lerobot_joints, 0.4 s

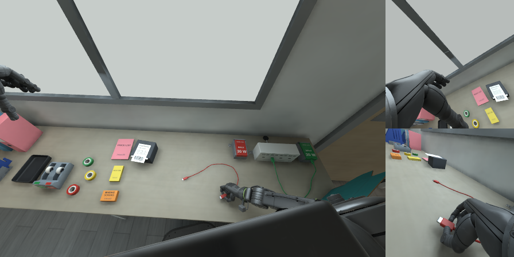R joints -4 52 -59 86 16 2 52, 270 -209 15, -13 40 -91, 95 30 0, 4, tips 16 27 91, 15 51 92, 6 37 54, -8 34 49, -18 33 44. L joints 153 75 -131 118 88 -73 42, 467 326 587, 0 0 -100, -100 0 0, 81, tips 13 10 103, 18 -89 104, 3 -90 105, -11 -90 102, -24 -88 86. Torso joints 906. Base. Head -12 52. Camera 126 -15 819, 60 -13 -79, -21 -98 0
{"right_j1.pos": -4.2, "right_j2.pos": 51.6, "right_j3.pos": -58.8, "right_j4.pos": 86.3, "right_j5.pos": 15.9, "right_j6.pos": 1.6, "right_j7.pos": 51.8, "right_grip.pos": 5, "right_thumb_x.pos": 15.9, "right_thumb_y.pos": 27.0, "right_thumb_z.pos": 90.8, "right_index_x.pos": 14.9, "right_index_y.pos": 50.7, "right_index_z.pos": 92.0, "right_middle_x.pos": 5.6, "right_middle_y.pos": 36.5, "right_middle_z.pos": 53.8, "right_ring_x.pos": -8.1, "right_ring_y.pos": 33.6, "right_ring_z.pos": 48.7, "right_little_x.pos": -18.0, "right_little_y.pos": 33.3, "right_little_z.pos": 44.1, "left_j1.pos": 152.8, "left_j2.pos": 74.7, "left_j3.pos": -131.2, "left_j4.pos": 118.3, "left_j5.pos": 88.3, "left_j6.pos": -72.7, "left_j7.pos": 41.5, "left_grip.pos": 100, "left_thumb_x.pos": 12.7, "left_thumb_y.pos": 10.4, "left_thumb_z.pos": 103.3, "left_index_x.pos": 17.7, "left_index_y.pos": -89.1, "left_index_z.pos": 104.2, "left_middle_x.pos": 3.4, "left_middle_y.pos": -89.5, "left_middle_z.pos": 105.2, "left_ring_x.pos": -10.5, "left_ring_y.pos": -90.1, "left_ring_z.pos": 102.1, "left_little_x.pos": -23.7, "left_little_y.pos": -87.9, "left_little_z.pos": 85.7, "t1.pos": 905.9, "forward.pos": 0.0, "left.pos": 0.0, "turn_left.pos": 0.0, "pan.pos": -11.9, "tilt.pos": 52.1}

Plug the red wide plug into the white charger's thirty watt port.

{"right_j1.pos": -31.3, "right_j2.pos": 51.4, "right_j3.pos": -21.8, "right_j4.pos": 94.2, "right_j5.pos": 19.8, "right_j6.pos": -3.5, "right_j7.pos": 55.1, "right_grip.pos": 0, "right_thumb_x.pos": 18.5, "right_thumb_y.pos": 53.0, "right_thumb_z.pos": 70.6, "right_index_x.pos": 21.5, "right_index_y.pos": 24.8, "right_index_z.pos": 69.6, "right_middle_x.pos": 5.6, "right_middle_y.pos": 37.0, "right_middle_z.pos": 53.3, "right_ring_x.pos": -8.1, "right_ring_y.pos": 34.6, "right_ring_z.pos": 47.9, "right_little_x.pos": -18.0, "right_little_y.pos": 34.4, "right_little_z.pos": 43.3, "left_j1.pos": 152.8, "left_j2.pos": 74.6, "left_j3.pos": -131.2, "left_j4.pos": 118.3, "left_j5.pos": 88.3, "left_j6.pos": -72.6, "left_j7.pos": 41.5, "left_grip.pos": 100, "left_thumb_x.pos": 12.7, "left_thumb_y.pos": 10.4, "left_thumb_z.pos": 103.3, "left_index_x.pos": 17.7, "left_index_y.pos": -89.1, "left_index_z.pos": 104.2, "left_middle_x.pos": 3.4, "left_middle_y.pos": -89.5, "left_middle_z.pos": 105.2, "left_ring_x.pos": -10.5, "left_ring_y.pos": -90.1, "left_ring_z.pos": 102.1, "left_little_x.pos": -23.7, "left_little_y.pos": -87.9, "left_little_z.pos": 85.7, "t1.pos": 905.9, "forward.pos": 0.0, "left.pos": 0.0, "turn_left.pos": 0.0, "pan.pos": -12.0, "tilt.pos": 52.1}
